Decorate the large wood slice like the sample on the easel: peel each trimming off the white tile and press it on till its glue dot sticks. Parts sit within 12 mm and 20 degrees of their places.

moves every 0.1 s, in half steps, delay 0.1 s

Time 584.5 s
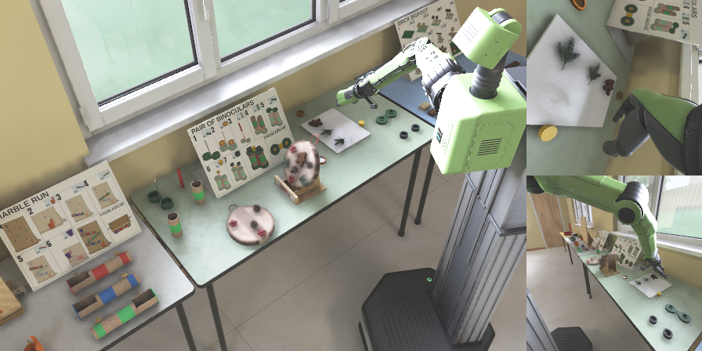C545 R570840704517570569403524500025t515519625i515575625m507544574r490541566e623745642

R502500501 B500500466
R505500503 B500500453
B500500451
B500500462
B501500481
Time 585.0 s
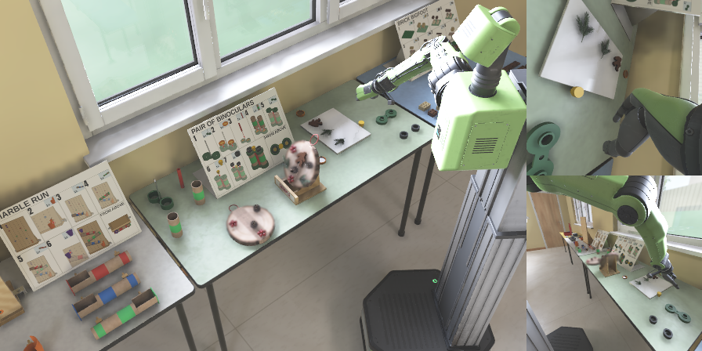C545 R596840711527570566404524513025t515519625i515575625m507544574r490541566e637744643

R495498497 B507500498
B519500507
R495500497 B533500510
B545501513
B555501516
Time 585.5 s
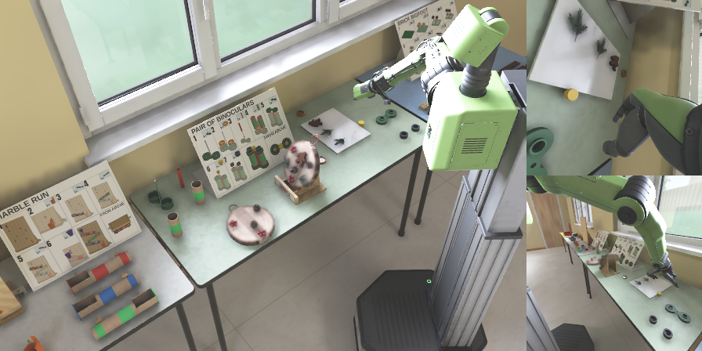C545 R586840712526570566404524513025t515519625i515575625m507544574r490541566e633745643

B560501517
B562501516
B559501516
B552501514
B541501511
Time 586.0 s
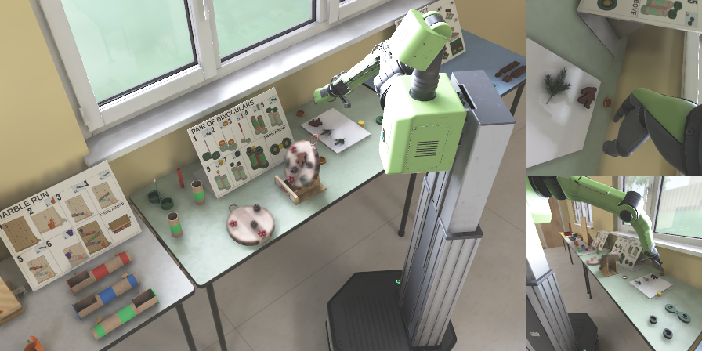C545 R543840708523570567403524507025t515519625i515575625m507544574r490541566e595744643

B528500507
B514500502
hold
hold
hold
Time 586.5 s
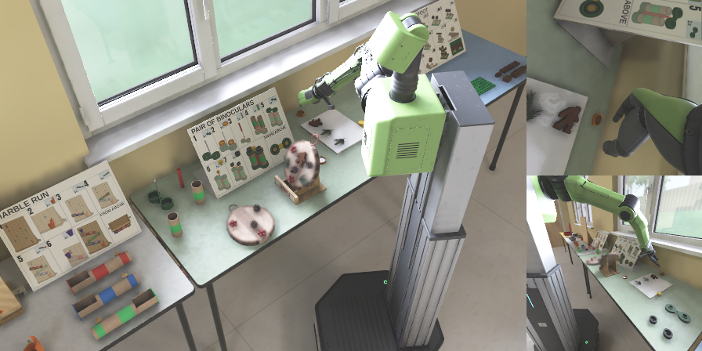C545 R530840707522570568403524506025t515519625i515575625m507544574r490541566e579744642

hold
R499504497497500503500t500498500i500502500
R504508495493500506500t500489500i500510500
R510514493488500508500t500483500i500516500
R511516490484502510500
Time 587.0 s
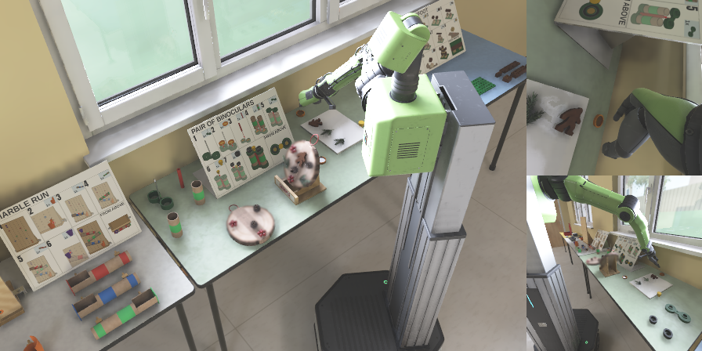C545 R530841706520573565403522505034t514513625i515581626m506544574r490541566e579745642

R510518487482502511500
R509520486481502513500
R510520487483502514500
R510520487485502513500
R510516489489500510500
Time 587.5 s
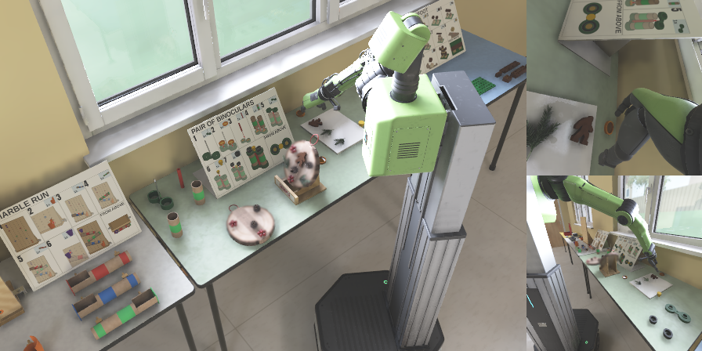C545 R532847703512584552401511504051t515502624i515591625m506544574r490541566e582749640

R508512493492500507500
R504506495
hold
hold
hold
R502512501501502503500
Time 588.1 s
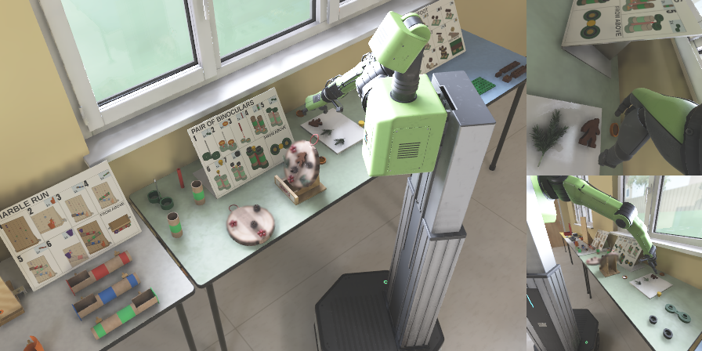C545 R534849701508587548400507504051t515502624i515591625m506544574r490541566e583752638

R503528499505502504500
R503542499506502507500
R501546498507502508500
R499542497506504505500
R499534497505504504500
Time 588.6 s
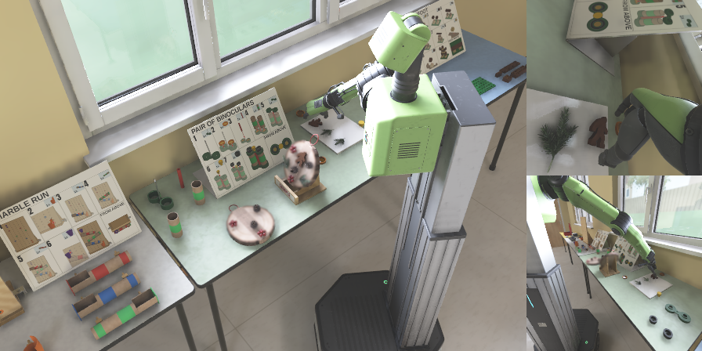C545 R534857701505586551400503506051t515502624i515591625m506544574r490541566e582762633

R498524499503502503500
R498516499504502502500
R500508500
R500502500
hold
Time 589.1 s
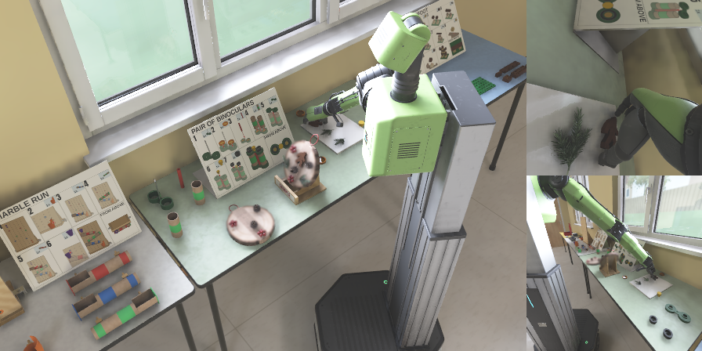C545 R534863701504584554400500508051t515502624i515591625m506544574r490541566e577770628

hold
Rt500504500i500496500
hold
Rt500504500i500495500
Rt501504500i501495500
R502500501t501504500i501495500
Rt501504500i501495500
Rt500504500i500495500
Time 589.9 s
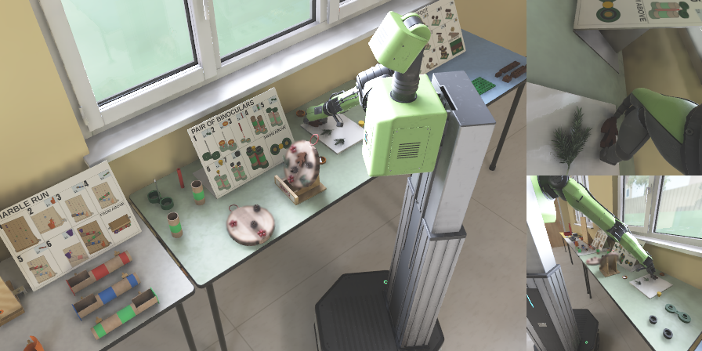C545 R534863701504584554400500508041t515508624i515584625m506544574r490541566e577770628

Rt500504500i500499500
Rt500501500i500498500
Rt501505500i501493500m500500499r500500499
Rt501508500i501490500m500500497r500500497
hold
Rt501509500m500500497r500500497
Ri501491499m500500497r500500497
Rm500500497
Rm500500497r500500497
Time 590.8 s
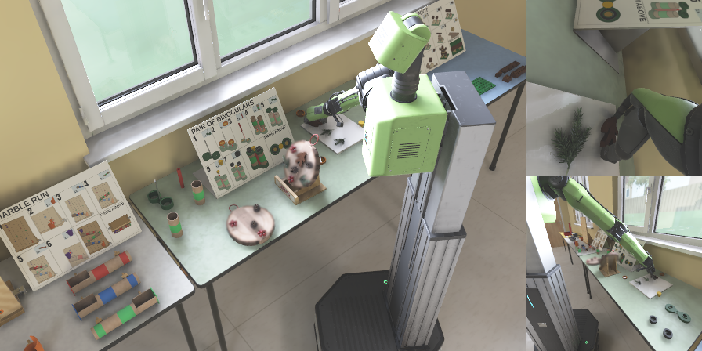C545 R534863701504584554400500508038t514510625i515582625m507544569r490541561e577770628

hold
Ri501491500m500500497r500501497
R499500497
Rm500500497r500501498
hold
Rt501510499m500501498r499501499
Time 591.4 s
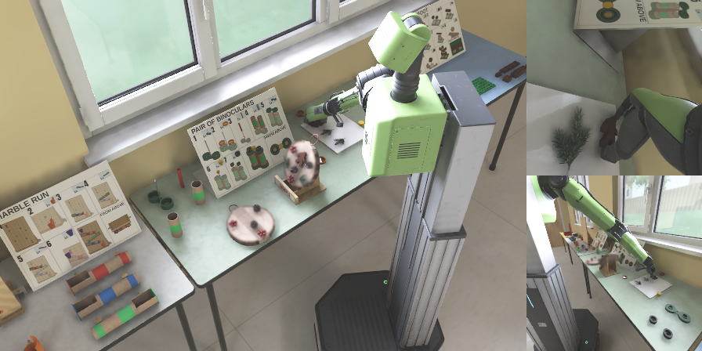C545 R534863701505584554400500508038t514510625i515581625m507544565r490542557e577770628

Rt501509499i501492499
Rt501508499i501492499r500501499
Rt500507499i500492499
R502500501t500504500i500495500m500500501r500500501
R502496501500498500500t500498500i500502500m500499505r500498504
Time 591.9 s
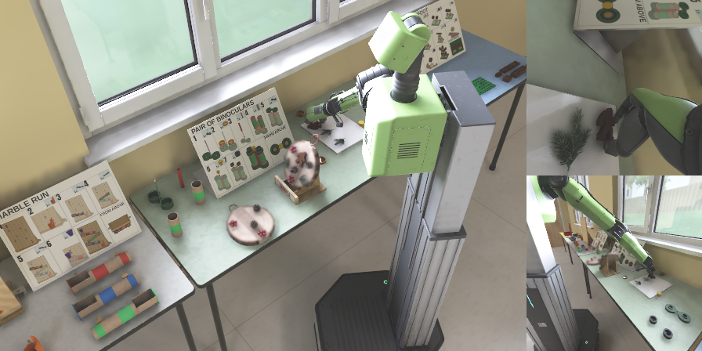C545 R534863701504584554400500508022t515521624i515571625m507545563r490543556e577770629

R500492500t500492500i500509500m500499509r500498508
R502490501498498499500t500491500i500511500m500501508r500500507
R500484500498496499500t500492500i500509500m500500506r500499506
R500478500496494498500
R498478499495500497500m500499502
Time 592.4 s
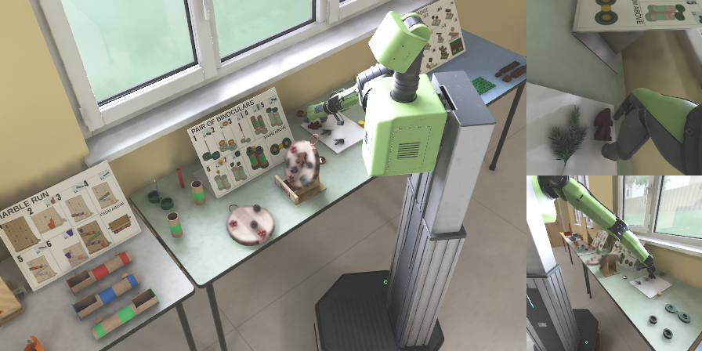C545 R534861701504585553400501506034t515514624i515580625m507545572r490541564e579767630

R495482497495512497500
R492490494492526498500
R492494490493538501500
R491498485495544502500
R492498483496546505500
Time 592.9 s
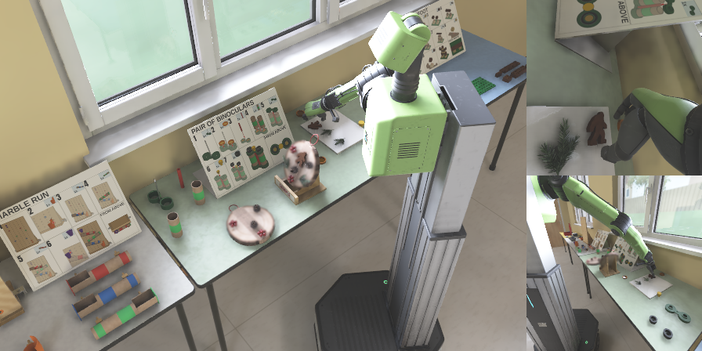C545 R533857700512588547402502521037t515511624i515582625m507544574r490540566e582761634

R494500484497538505500
R496504489500526504500
R499510493501516503500
R501516498
R503518499500502500500
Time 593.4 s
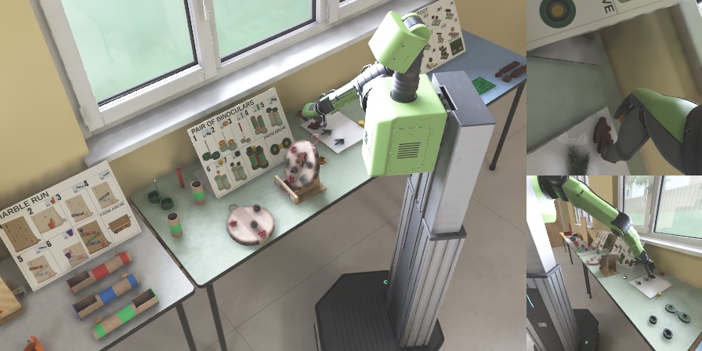C545 R532858696522589540413500549037t515511624i515582625m507544574r490540566e582762633

R500518500
R498514499
R496510498
R498506499
hold
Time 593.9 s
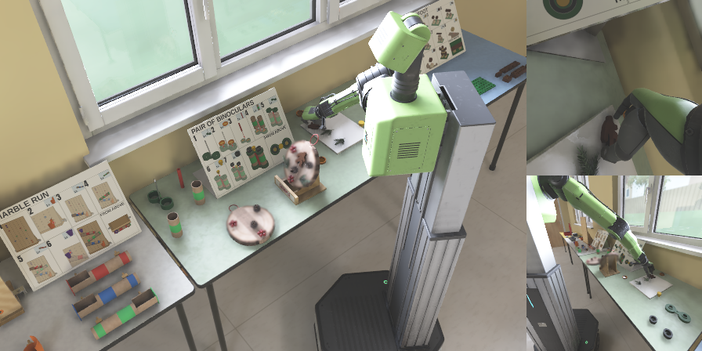C545 R532862696523589540413500550037t515511624i515582625m507544574r490540566e581767630

hold
hold
R502498501
R503498503
R503500503
R503500503
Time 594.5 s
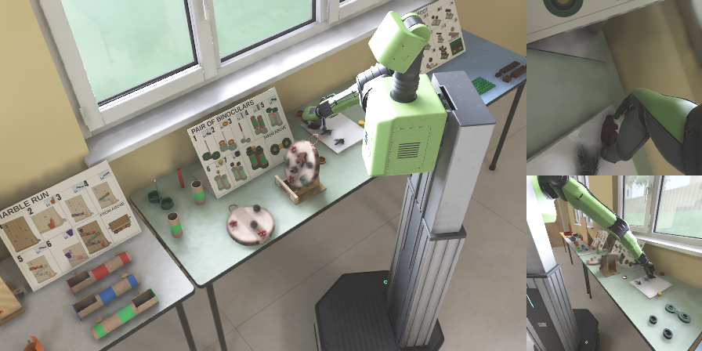C545 R533862697523589540413500550037t515511624i515582625m507544574r490540566e580767630

hold
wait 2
Rt500506500i500495500
hold
Ri500495500
Rt501504500i500495500
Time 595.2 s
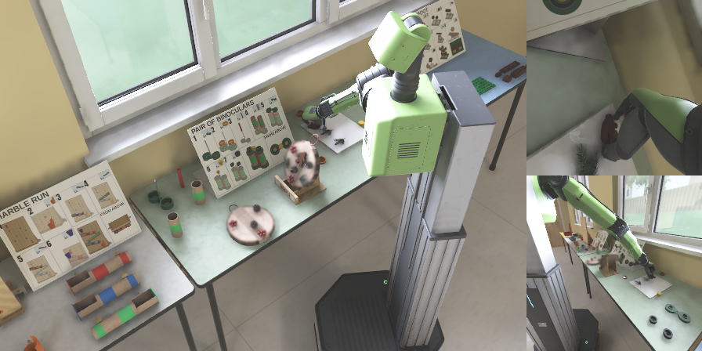C545 R533862697522589540413500550032t515515624i515579625m507544574r490540566e580767630

Rt500503500
Rt500503500i500496500
Rt500503500i500496500
Rt500504500i500496500
Rt500500501i500499500
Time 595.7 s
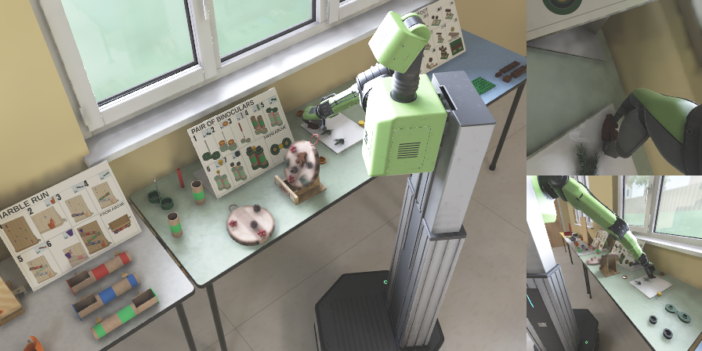C545 R533862697522589540413500550025t515519624i515573625m507544574r490540566e580767630

Rt500504499i500496499m500500498r500500499
Rt500505499i500495499m500500497r500500497
Rt501507499i501494499m500500497
Rm500500497r500500497
Rm500500497r500500497
Rm500500497
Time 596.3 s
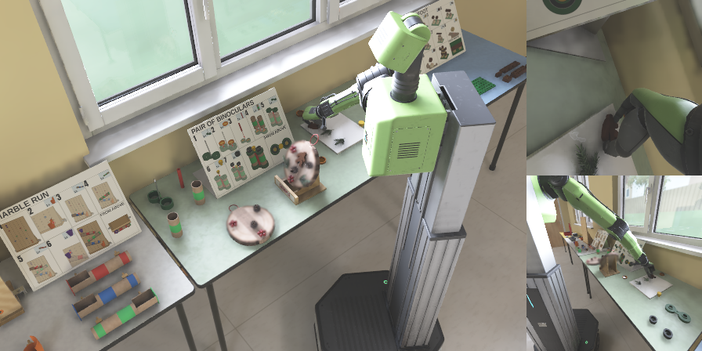C545 R533862697523589540413500550023t515520624i515572625m507544571r490540563e580767630

Rt500505499m500500497r500501498
hold
hold
hold
hold
R500498500t501508499i501492499m500501499r500501498
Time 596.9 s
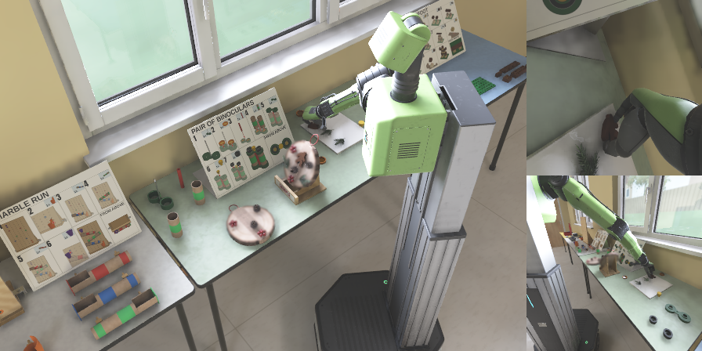C545 R533862697522589540413500550023t515520624i516572625m507544567r490541560e580767630

R500496500t501509499i501491499m500501498
R500492500m500500497r500501498
R498488499m500500498r500501498
R500482500i500491498m500501498
R500480500m500501499
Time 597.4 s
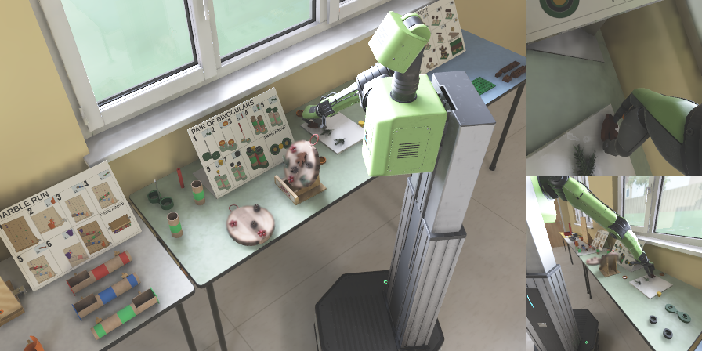C545 R533861697522589540413499550023t515521624i516572625m507544564r490543557e581766631

R500482500r500500499
R500486500
R501490498500498500500
R501496498
hold
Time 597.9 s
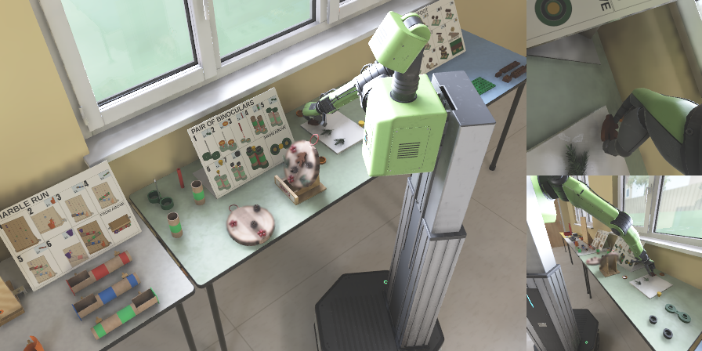C545 R533857697522589540413500549023t515520624i515571625m507545563r490543556e583761634

hold
R501488507502510501500
R504472515505522504500
R507456523507534510500
R510446527509542513500
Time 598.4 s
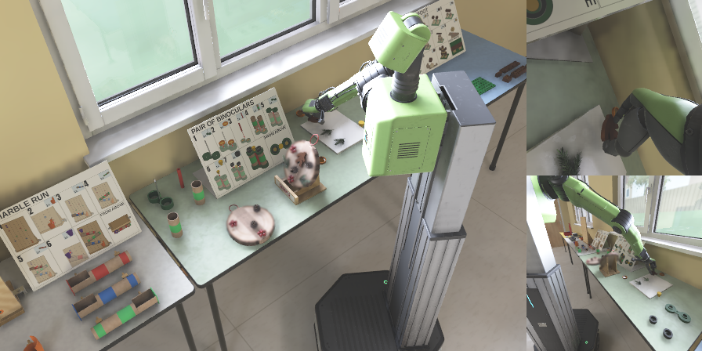C545 R533853699525589539419497558023t515520624i515571625m507545563r490543556e583759635

R513434530515546516500
R514430531519548520500
R513426528524548524500
R512426526529546527500
R514426522530542529500t499509498
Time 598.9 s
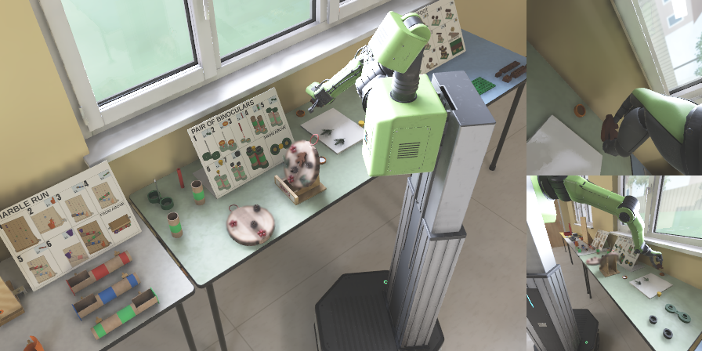C545 R537835707525587543452472583023t515520624i515571625m507545563r490543556e580746641

R515428520534538531500
R512426517535532534500
R509422513539528536500
R501414512541524535500
R490410508543520535500
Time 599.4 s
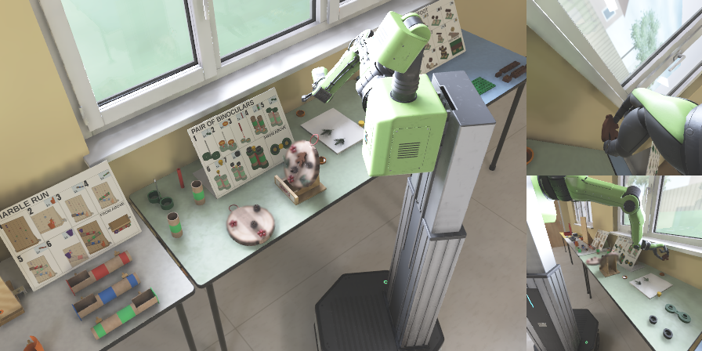C545 R539815712515576563492437577023t514520624i515571625m507545563r490543556e575736645

R467400505543512531500
R448394498542508524500
R424398483531508510500
R410412467514510498500
R405434443495508487500
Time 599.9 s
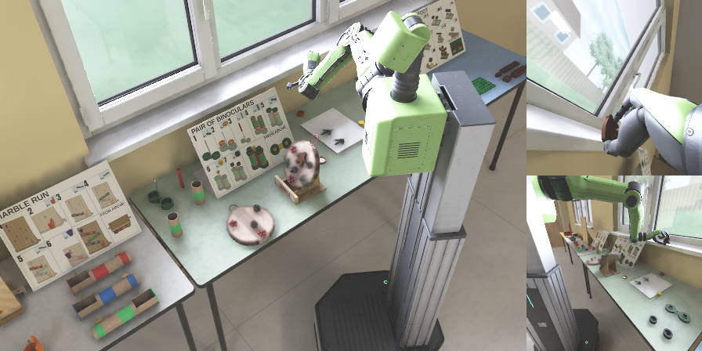C545 R526789712509554584513416553023t514520624i515571625m507545563r490543556e566730646

R412454424481506480500
R420472410469500477500
R425486404462494473500
R428500398457484474500t502509499
R431508396454478475500
